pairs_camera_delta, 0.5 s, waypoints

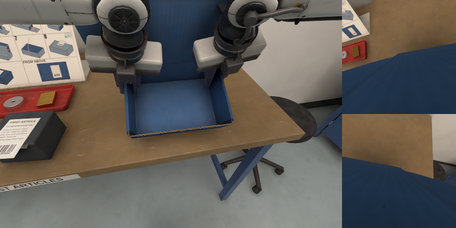R 122 -96 452, 7 23 97, 97 -22 -2, 24. L -115 -70 426, -22 26 94, 97 0 23, 23. Base. Head -6 46. Camera 375, 0 -69 -72

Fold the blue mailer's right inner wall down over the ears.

R: position x=-9 y=+13 z=+44 rotation rx=+0.0 ry=-2.6 rz=+1.8 grip=-3 | L: position x=+1 y=+14 z=+43 rotation rx=+1.3 ry=+2.1 rz=-1.0 grip=-11 | head pan=-0.1 tilt=+0.0
